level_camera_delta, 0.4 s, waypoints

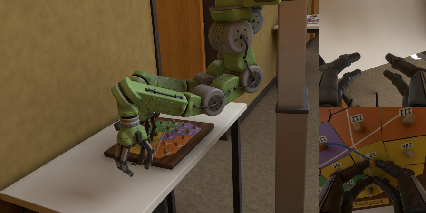R -119 620 1401, 0 100 0, -64 0 -77, 7, tips 18 -12 147, 18 11 147, -18 6 146, -18 -6 146. L -131 552 1030, -1 100 0, 79 0 61, 46, tips 18 31 147, 18 -31 146, -18 -31 146, -18 30 146. Base. Camera 657, -3 32 95, 100 10 0

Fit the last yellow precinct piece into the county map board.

R500500500500500500506t500496500i500503500m500503500r500497500 L500500500500500500499t500500499i500500500m500500500r500500500 B500500500
